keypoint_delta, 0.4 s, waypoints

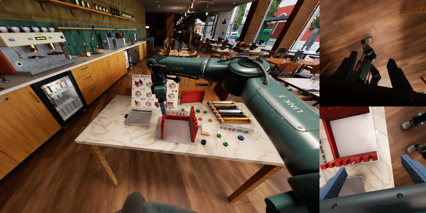R 24 313 454, 19 98 -3, -8 -2 -100, 110. L -459 324 58, 1 100 0, 41 0 91, 61. Base. Head -11 35. Camera 586, 0 58 82, 100 0 0

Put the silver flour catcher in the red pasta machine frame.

R499500500 L500500500 B558566493
